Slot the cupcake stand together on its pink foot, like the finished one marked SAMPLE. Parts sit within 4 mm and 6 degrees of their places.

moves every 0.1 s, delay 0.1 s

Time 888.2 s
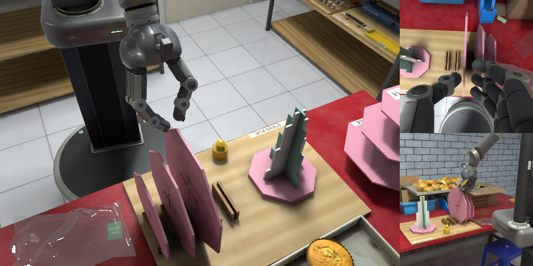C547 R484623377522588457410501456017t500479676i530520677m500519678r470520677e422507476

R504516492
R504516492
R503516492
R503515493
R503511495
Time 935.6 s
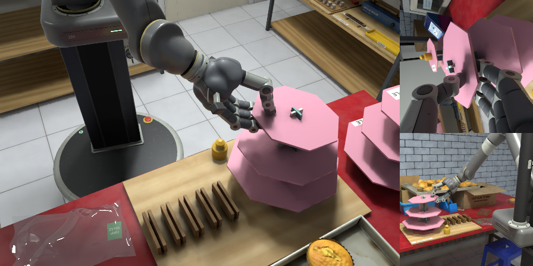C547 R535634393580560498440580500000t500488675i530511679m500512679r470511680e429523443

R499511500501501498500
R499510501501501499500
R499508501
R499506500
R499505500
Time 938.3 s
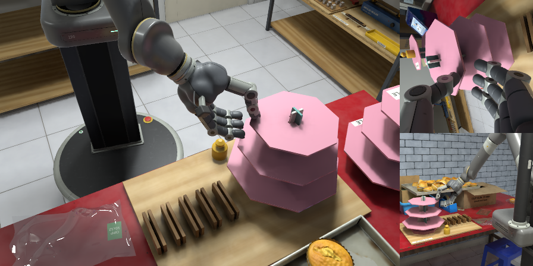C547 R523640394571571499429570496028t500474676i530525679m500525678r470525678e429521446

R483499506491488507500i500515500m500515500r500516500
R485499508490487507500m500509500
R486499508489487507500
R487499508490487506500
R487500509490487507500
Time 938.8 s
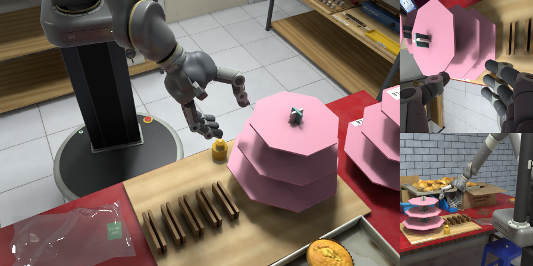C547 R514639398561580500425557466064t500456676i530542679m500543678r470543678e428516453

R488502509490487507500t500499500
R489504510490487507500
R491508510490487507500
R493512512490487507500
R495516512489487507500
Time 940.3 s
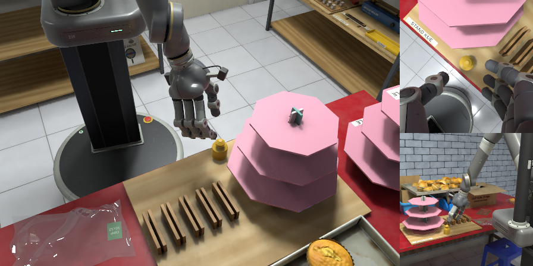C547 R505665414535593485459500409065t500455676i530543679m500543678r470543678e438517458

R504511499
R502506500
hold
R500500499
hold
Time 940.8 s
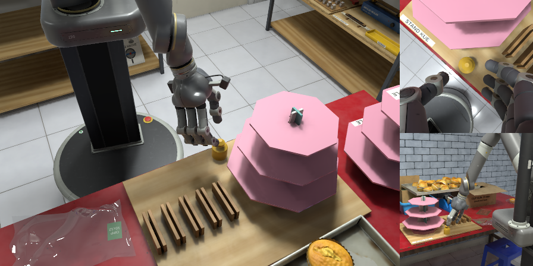C547 R506669413535593485459501409065t500455676i530543679m500543678r470543678e441520453

hold
R501503500499500500500
R502507499
R505512498
R507516497499500499500
R508518497
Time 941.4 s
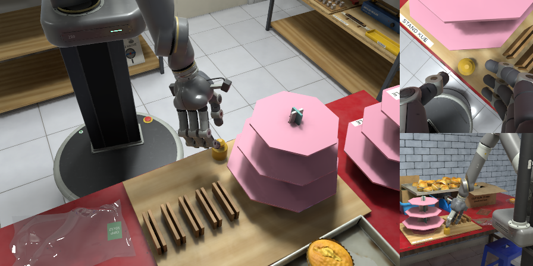C547 R508672413535593484459500409065t500455676i530543679m500543678r470543678e443522450

R507518497
R507517498
R506516498
R504512498
R503507498
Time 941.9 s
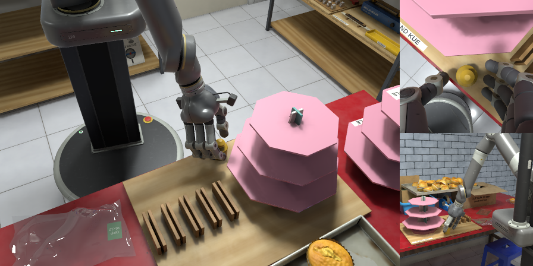C547 R512682411535592484459499409065t500455676i530543679m500543678r470543678e447530442

R501503499
hold
hold
Rt500504500i500495500m500496500r500496500
Rt500512500i500487500m500488500r500488500
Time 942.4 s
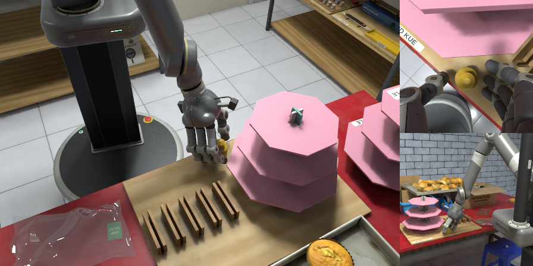C547 R512684411535592484459499409065t500455676i530543679m500543678r470543678e448532440

Rt500512500m500488500r500488500
Rt500504500i500499500m500498500r500498500
Rt500507498i500496499m500496499r500496499
Rt500504500i500496500m500496500r500496500
Rt500507499i500495499m500496499r500496499
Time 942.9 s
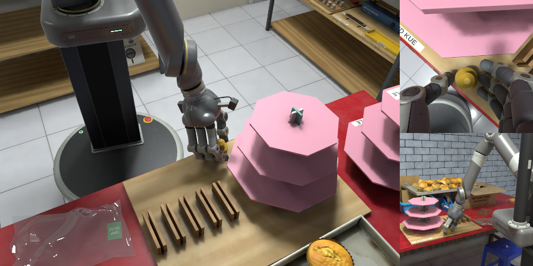C547 R512684411535592484459499409043t500466676i530532678m500533678r470533678e448532440

Rt500513496i500493498m500493498r500493498
Rt500519493i500491497m500490497r500491497
Rt500514495i500493498r500494498
Rt500510497m500486497r500496499
Rt500506499i500499500m500487498r500499501
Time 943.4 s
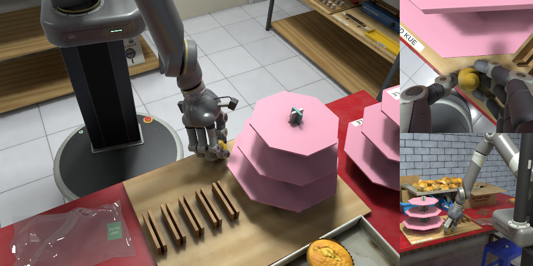C547 R512684411535592484459499409037t500474673i530522676m500535678r470524676e448532440

Rt500504500i500500501m500488498r500500501
R500499500t500503500i500502501m500490498r500502501
R500496501t500502500r500502501
R499491501t500501500i500503501m500492499r500503501
R497481501t500501500i500503501m500493499r500503501
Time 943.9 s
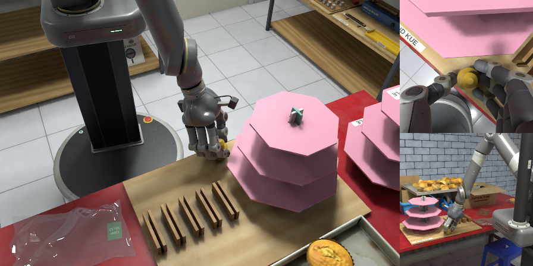C547 R512683411535592484459499409038t500472675i530522677m500533678r470524677e448531441

R496473501t500501500i500503501m500494499
R496465502t500501500r500502501
R497460502t500501500m500495499r500502500
R500455500t500501500i500501500
R502452499t500501500
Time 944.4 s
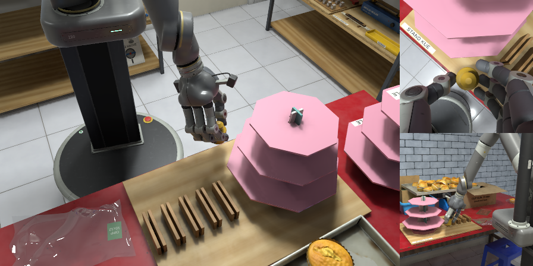C547 R511665412536592483459499409039t500470676i530525678m500532678r470528678e443520454

R504449498501500501500i500501500
R506448497m500495499
R508449496t500503499i500499500m500494499r500499500
R511452495500500501500i500499500
R519457491
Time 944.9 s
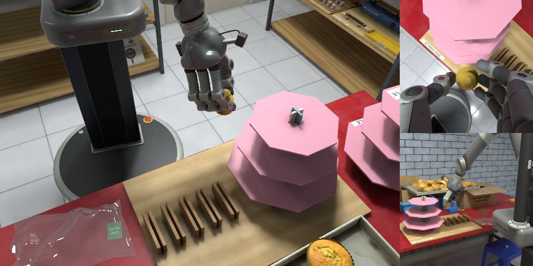C547 R514637410535592484459500409039t500469676i530526678m500531678r470528677e437510474

R527464488m500495499
R535471484
R541477482
R543484481m500496499
R543491481t500502499
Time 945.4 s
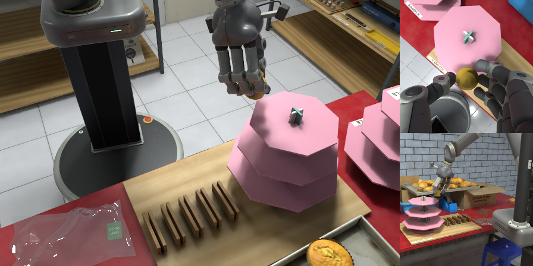C547 R532619402534593484459500409039t500469676i530525678m500531678r470527677e441511475

R541498481
R537504483
R529507487t500504499m500494499
R519507491t500505499i500499500r500499500
R509505495
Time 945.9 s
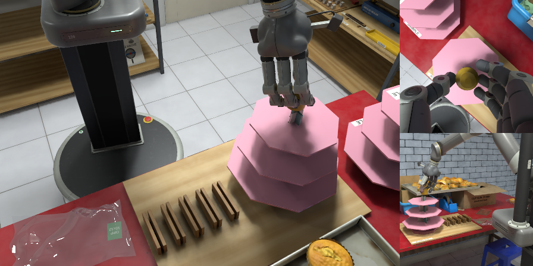C547 R551620393534593484459500409039t500469676i530525678m500531678r470527677e457522466

R503503499t500505499
Rt500504499
Rt500503499m500495499
Ri500501500r500501500
Rt500502500
R499501500
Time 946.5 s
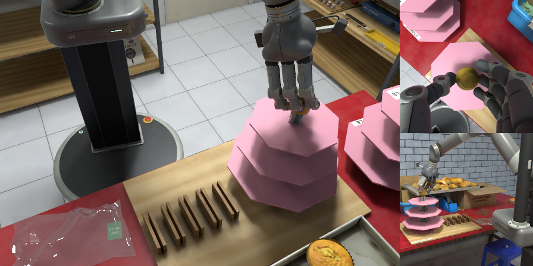C547 R553622393534593484459499409039t500469676i530525678m500532679r470526677e459523464

R499502500499500500500
R499503501
R498504502498500499500
R498506501497500499500
R498508500
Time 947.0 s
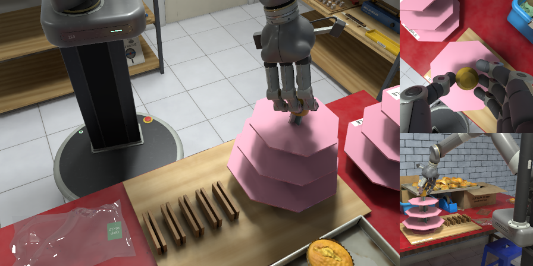C547 R553623393535592483459498409039t500469676i530526678m500531679r470527677e459523465

R499510500m500496499
R499512500
R499513500i500501500
R500511500t500502499
R500508500
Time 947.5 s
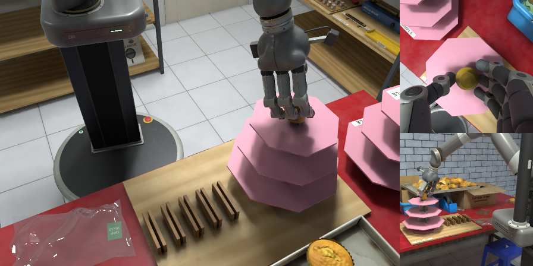C547 R552629393535592481459497409039t500469676i530526678m500531679r470527677e460524465

R500505500
Rt500504499i500499500m500495499
Rt500505499m500494499r500499500
Rt500506499i500498500
Rt500505499
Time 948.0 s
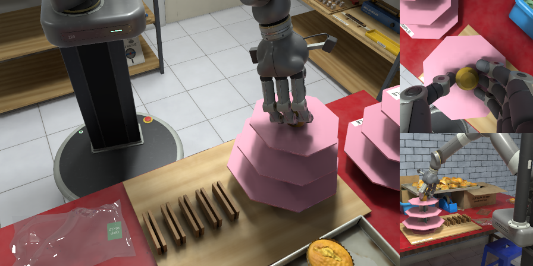C547 R552632393535592481459497409039t500469676i530526678m500531679r470527677e460524464

Rt500504499
Rt500502500i500501500m500496499
Rt500501500i500501500m500499500
Rt500499500m500501500r500501500
Rt500498500i500502500m500502500r500503500
R500501500t500497500i500504500m500503500r500504500
Rt500496500i500505500m500504500r500505500
Rt500493499i500510500m500505499r500508500
Rt500494499m500503499
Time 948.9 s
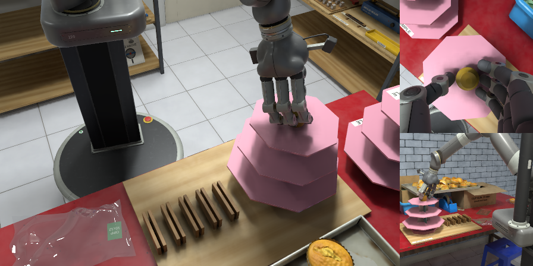C547 R552632393535592481459497409047t500466676i530530678m500536679r470531677e460524464

Rt500496500
Ri500503500r500502500
R499499500t500495500i500505500m500503500r500505500
R499497500t500491500i500509500m500508500r500509500
R498493501m500507500
R497487502
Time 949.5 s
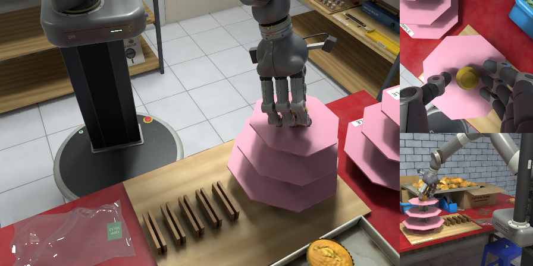C547 R552631393535592481459497409060t500458676i530541678m500541678r470540678e460524464

R494482503
R489478506
R483475509
R476474512
R471475515
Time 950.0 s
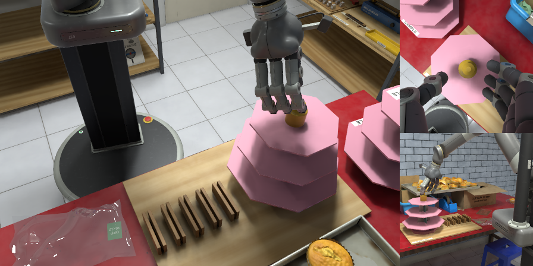C547 R547621396535591481459497409069t500453676i530545678m500545678r470545677e454519469

R472478515
R476481513
R483487509
R490492505
R496497502
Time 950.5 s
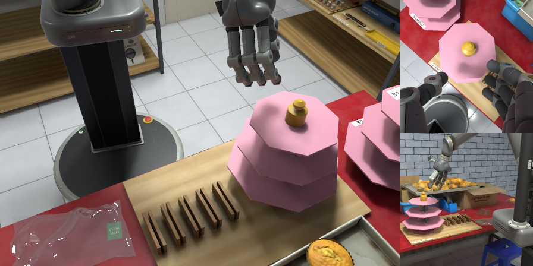C547 R533610403536591480459496409069t500453676i530545678m500545678r470545677e440510477

hold
R500500500
hold
hold
hold
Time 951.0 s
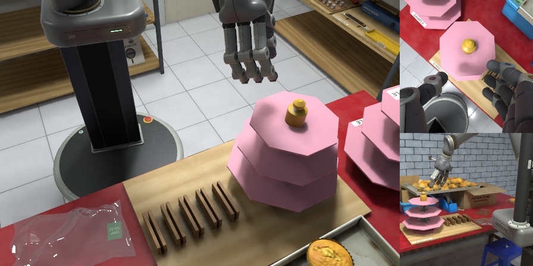C547 R532609404535592481459497409069t500453676i530545678m500545678r470545677e439510478

hold
hold
hold
hold
hold
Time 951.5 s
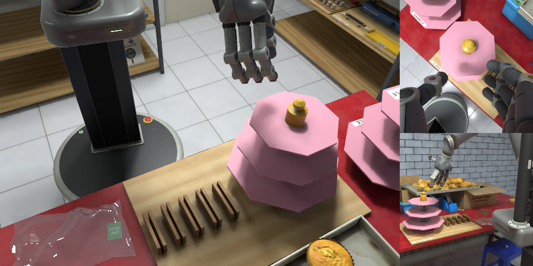C547 R532609404535592481459497409069t500453676i530545678m500545678r470545677e439510478

done
